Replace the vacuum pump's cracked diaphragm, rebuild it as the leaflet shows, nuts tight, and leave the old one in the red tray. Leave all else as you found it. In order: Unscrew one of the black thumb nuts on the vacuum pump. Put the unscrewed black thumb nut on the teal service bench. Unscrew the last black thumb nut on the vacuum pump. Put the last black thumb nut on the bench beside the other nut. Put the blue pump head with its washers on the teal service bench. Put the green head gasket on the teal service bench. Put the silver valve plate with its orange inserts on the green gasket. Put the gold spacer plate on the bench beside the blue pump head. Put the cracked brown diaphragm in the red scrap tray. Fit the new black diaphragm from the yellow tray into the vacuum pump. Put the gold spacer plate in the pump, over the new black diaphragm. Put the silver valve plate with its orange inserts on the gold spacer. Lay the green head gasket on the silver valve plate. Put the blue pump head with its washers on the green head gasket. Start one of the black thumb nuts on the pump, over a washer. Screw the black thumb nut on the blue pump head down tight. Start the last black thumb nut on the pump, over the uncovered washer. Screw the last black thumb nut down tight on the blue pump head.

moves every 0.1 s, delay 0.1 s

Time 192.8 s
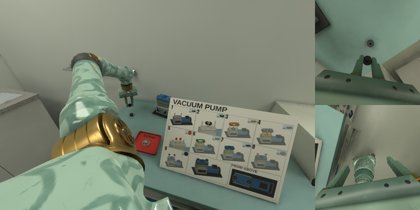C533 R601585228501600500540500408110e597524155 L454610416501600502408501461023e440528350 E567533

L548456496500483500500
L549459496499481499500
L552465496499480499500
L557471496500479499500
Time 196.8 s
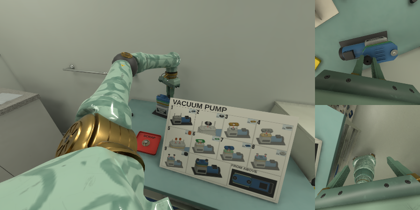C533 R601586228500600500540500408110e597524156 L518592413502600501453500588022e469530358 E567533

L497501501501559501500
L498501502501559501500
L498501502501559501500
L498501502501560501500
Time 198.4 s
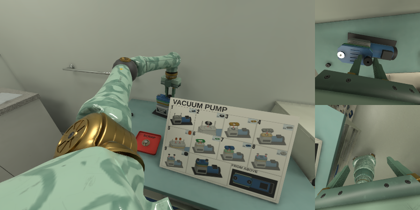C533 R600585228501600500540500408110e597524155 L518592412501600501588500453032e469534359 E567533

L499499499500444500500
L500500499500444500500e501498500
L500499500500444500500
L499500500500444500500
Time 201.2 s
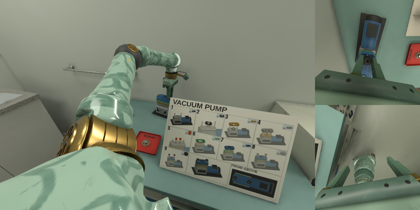C533 R601586228501600500540500408110e597524155 L518592413501600501431501428024e472524357 E567533

L499499499500556500504
L499499499500556500500
L499499499500556500500
L499499499500556500500
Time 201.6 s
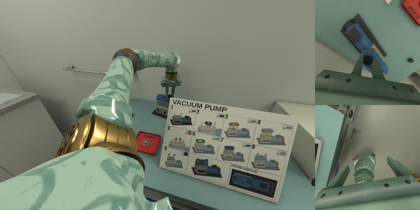C533 R601586228500600500540500408110e597524155 L518592413501600501400501494024e471527357 E567533

L498499499500556501500
L498499499500556501500
L498499499500556501500
L497499500500556501500
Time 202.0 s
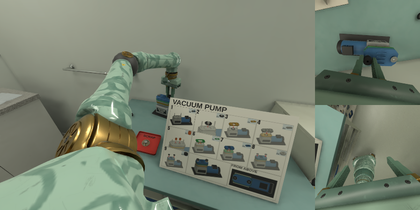C533 R601586228500600500540500408110e597524155 L518592412501600501438500578024e469530358 E567533

L497499500500556501500
L497499500501556501500e497508502
L497499501501556501500
L497499501501556501500
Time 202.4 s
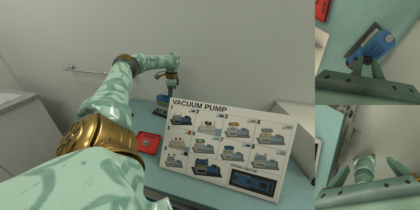C533 R600586228500600500540500408110e597524155 L519592412501600501508499600024e469532359 E567533

L497499501501556501500
L497499502501556501500
L497499502501556501500
L497499502501556501500
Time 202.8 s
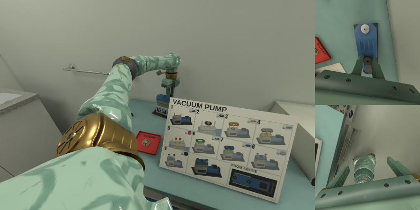C533 R600586228500600500540500408110e597524156 L518592412501600501586499551024e468534359 E567533

L497499502501556500500
L498499502501556500500
L498499503501556501500
L498499503501553501500
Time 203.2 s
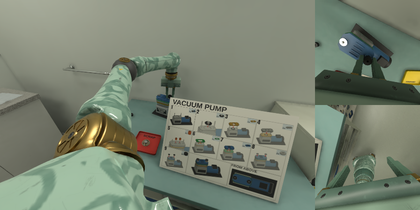C533 R600586228500600500540500408110e597524156 L518592412501600501598499479024e468535359 E567533

L498499502501540500500
L499499502501523500500
L499499502501510500500
hold
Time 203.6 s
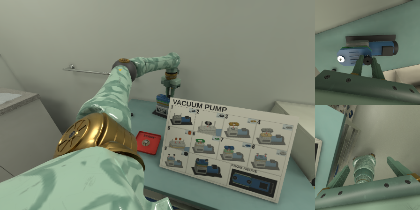C533 R601586228500600500540500408110e597524156 L518592412501600501569500427024e468535359 E567533

hold
L499500500500500500500
hold
hold
hold
L499500500500500500500
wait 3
L500500500500495500515
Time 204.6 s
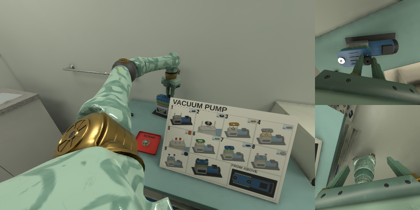C533 R601586228501600500540500408110e597524156 L518592412501600501566500425024e468535359 E567533

L499499501500475500508
L499499502500455500500
L500499501500446500500
L500500500500445500500
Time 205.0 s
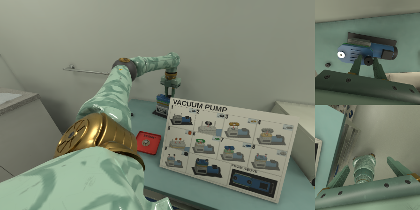C533 R601585228501600500540500408110e597524155 L518592413501600501589499454032e468534359 E567533

L500500499500444500500
L500499499500444500500
L500499500500444500500e500498499
L500499500500444500500
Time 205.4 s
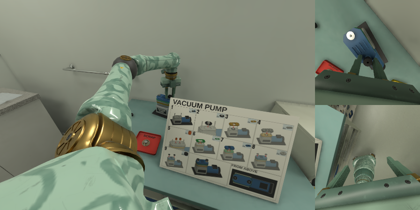C533 R601585228501600500540500408110e597524155 L518592413501600501589499545032e469532359 E567533

L499500499500444500500
L500499499500444500500
L500499499500444500500
L500499500500444500500
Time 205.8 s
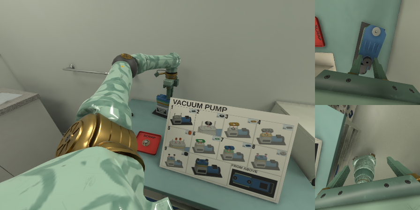C533 R601585228501600500540500408110e597524155 L518592412501600501535499594032e469531358 E567533

L499500500500445500500
L499500500500444499500e500496499
L500499499500444499500
L500499499500444500500
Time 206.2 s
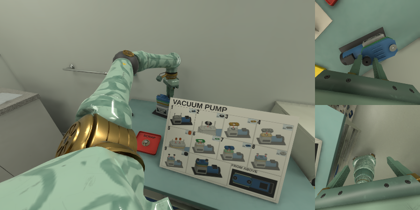C533 R601585228501600500540500408110e597524155 L518592413501600501453499588032e470528358 E567533

L500499499500444500500
L499500500500445500500
L499499500500444499500e503494499
L500499499500444499500
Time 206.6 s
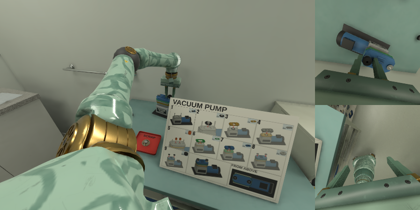C533 R601585228501600500540500408110e597524155 L518592413500600501403500522032e472525357 E567533

L500499499500444500500e502497499
L500499500500445500500
L499500500500444500500e499500499
L500499500500447499500
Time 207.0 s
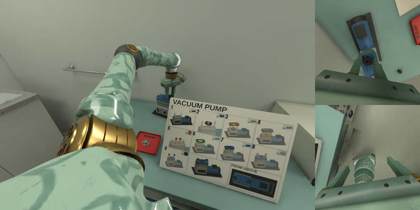C533 R601585228501600500540500408110e597524155 L518592413500600501419501441032e474523357 E567533

L499500499500461499500
L500499499500477500487
L500499500500489500500
L500499500500500500500
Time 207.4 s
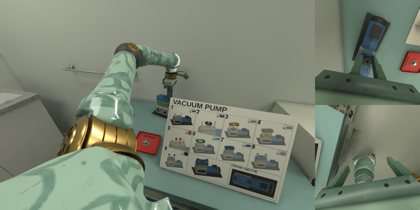C533 R601586228501600500540500408110e597524155 L518592412501600501466501406023e474522356 E567533

L500499500500523500500
L500499500500545500495
L499499500500555500500
L499499500500555500500
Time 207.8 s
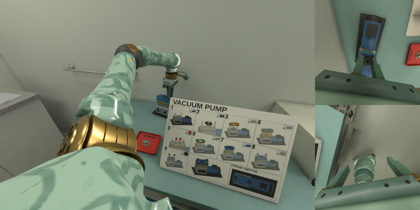C533 R601586228501600500540500408110e597524155 L518592412501600501438501421022e473523357 E567533

L499499500500555500500
L499499500500556500500
L499499500500557500500
L499499500500556500500
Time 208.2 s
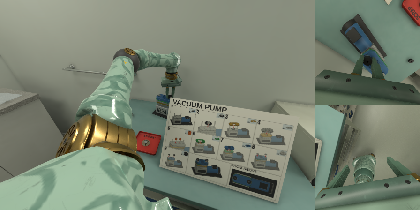C533 R601586228500600500540500408110e597524155 L518592413501600501400501494022e471527358 E567533

L499499500500556500500
L498499500500556500500
L498499500500556500500
L498499500501556500500
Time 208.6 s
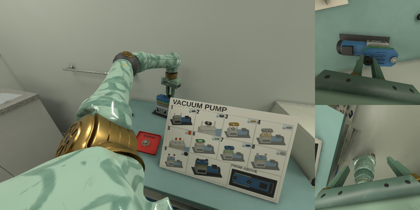C533 R601586228500600500540500408110e597524155 L518592412501600501430500571022e470529358 E567533

L498499500501556500500
L498499500500557501500
L498499501500556501500
L497499501501556501500e498507502
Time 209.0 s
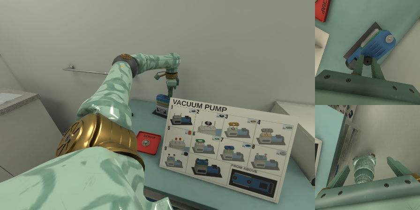C533 R601586228500600500540500408110e597524155 L519592412501600501519499598022e469532359 E567533

L497499501501556501500
L497499501501556500500
L498499501501555500500
L498499502501556501500
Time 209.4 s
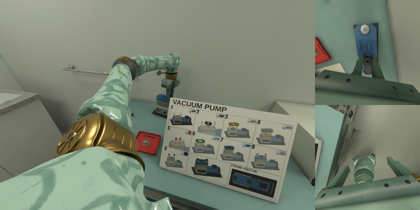C533 R601586228500600500540500408110e597524155 L518592412501600501580499560022e468534359 E567533

L498499502501557501500
L498499502501556500500
L498499502501556500500
L498499502501553500500
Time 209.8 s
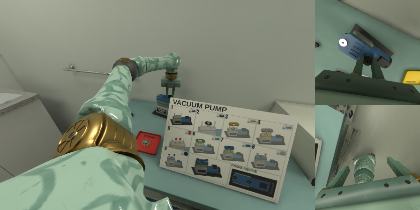C533 R601586228500600500540500408110e597524156 L518593412501600501598499479022e468535359 E567533

L498499502501539500500
L499499502501519500515
L499499502501486500510
L500500501500458500500
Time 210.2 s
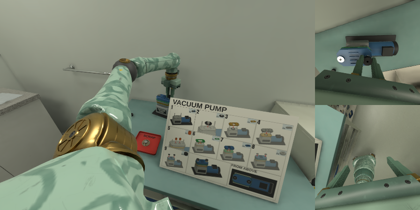C533 R601586228500600500540500408110e597524156 L518592413501600501571500429034e468535359 E567533

L500500499500446500500
L500499499501444500500
L500499499501444499500
L500500499500443499500
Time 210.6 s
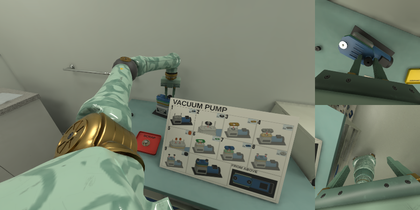C533 R601586228500600500540500408110e597524155 L518592413500600501600500493032e469534359 E567533

L499500500499444500500e501499499
L500499500500444500500
L500499499500444500500
L500499499500444500500
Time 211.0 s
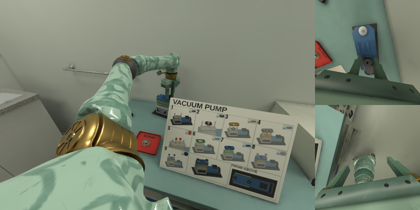C533 R601586228501600500540500408110e597524155 L518593413501600501570499571032e469532359 E567533

L499499500500445500500
L499500500500444499500
L500499499500444499500
L500499499500444500500
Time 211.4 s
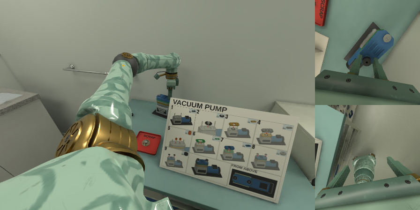C533 R601586228501600500540500408110e597524155 L518593413501600501493499600032e470530358 E567533

L500499500500444500500
L500500500500444499500e502497500
L499500499500444500500
L499500499500444500500
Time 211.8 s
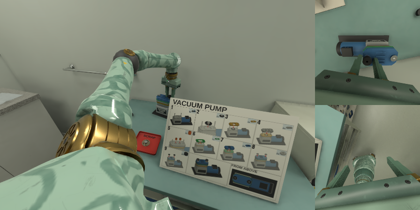C533 R601586228501600500540500408110e597524156 L518592413501600502420500560032e471527358 E567533

L500499500500444499500
L500499499500443499500
L499499499500444500500e503495499
L500499500500444500500
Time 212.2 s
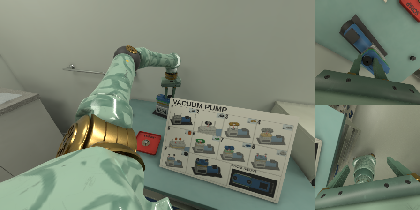C533 R601585228501600500540500408110e597524155 L518592413501600501405501468032e473523357 E567533

L500499500500445499500e500501501
L500499500500447499500
L499500500500461500500
L499499499500477500500
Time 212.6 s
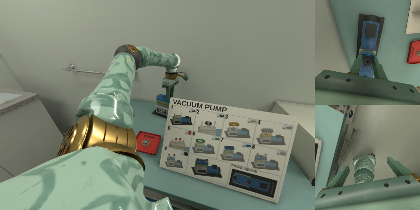C533 R601586228501600500540500408110e597524155 L518592413501600501450501413032e473523357 E567533

L500499499500490500500
hold
hold
hold
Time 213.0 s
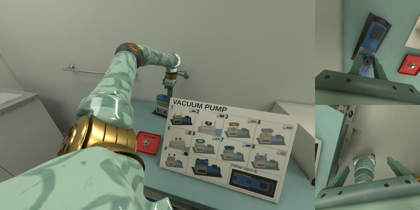C533 R601586228501600500540500408110e597524155 L518592413501600501469501405032e474522356 E567533

hold
L499499500500500500482
hold
hold
hold
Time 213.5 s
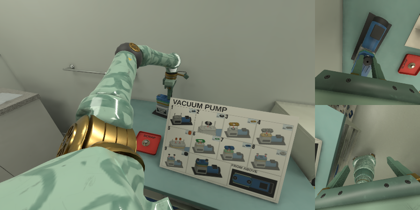C533 R601586228501600500540500408110e597524156 L518592413501600501469501405023e474522356 E567533

L500500500500513500500
L500500500500535500500
L499500500500551500500
L499500500500555500500
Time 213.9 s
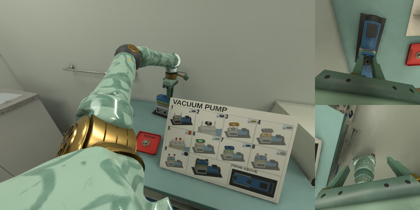C533 R601586228501600500540500408110e597524155 L518592413501600501439501421023e474523357 E567533

L499500500500556500500
L499500500500557500500
L499500500500557500500
L499500500500556500500
